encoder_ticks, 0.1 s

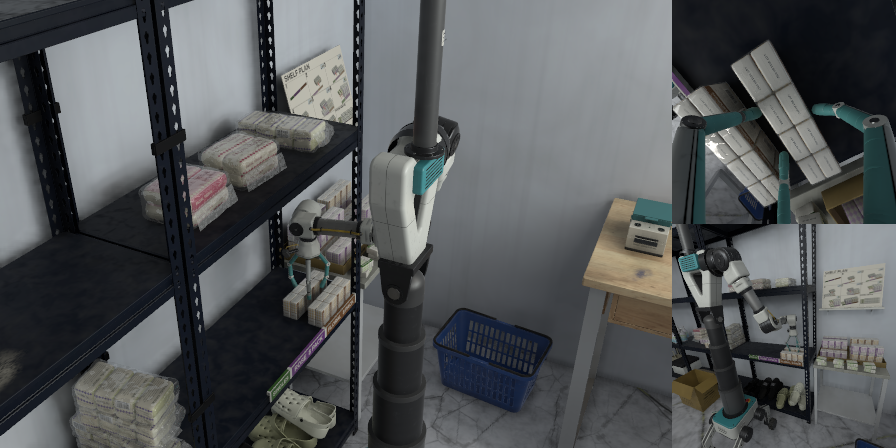R joints 10 21 -14 81 22 -86 71, 479 -357 729, 1 -1 -100, 48 -88 1, 81, tips 0 -42 199, 45 25 199, -41 24 199. Torso joints 533. Base. Camera -540 1398 2117, 40 -77 -49, -89 -46 0
2163,2287,1887,2972,2294,1065,2858,81,0,-42,199,45,25,199,-41,24,199,533,0,0,2048

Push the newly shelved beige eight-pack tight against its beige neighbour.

2294,2271,1843,2817,2334,945,2831,82,0,-43,199,45,25,199,-41,24,200,533,0,0,2048
